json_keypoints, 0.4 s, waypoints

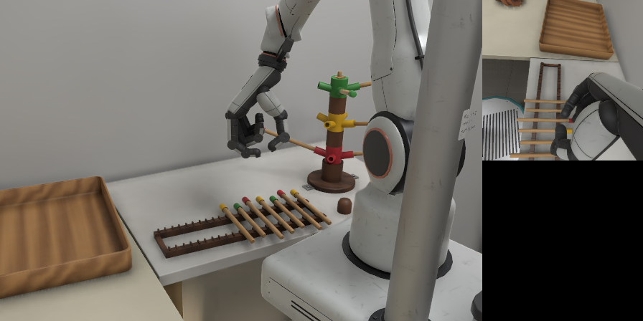R 462 -84 158, -45 -9 -89, 55 76 -36, 5, tips 24 48 155, 26 86 157, 9 61 105, -14 57 94, -30 55 85. Base. Camera -327 658 617, 70 -59 -40, -64 -77 2
{"arm": {"points": [516.5, -73.5, 264.5, 455.2, -93.3, 162.5, 468.9, -74.5, 153.7], "thumb": [24.5, 47.5, 155.0], "index": [25.6, 86.1, 156.9], "middle": [8.8, 61.3, 105.4], "ring": [-14.0, 56.8, 93.9], "little": [-30.2, 55.4, 84.6]}, "base": [0.0, 0.0, 0.000]}

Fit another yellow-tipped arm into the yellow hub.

{"arm": {"points": [471.6, 36.2, 162.3, 437.4, 2.2, 51.7, 443.7, 25.1, 45.5], "index": [25.5, 85.8, 156.7], "middle": [8.6, 61.5, 104.9], "ring": [-13.9, 56.7, 93.0], "little": [-29.9, 55.5, 84.3]}, "base": [-0.1, 0.0, 0.000]}
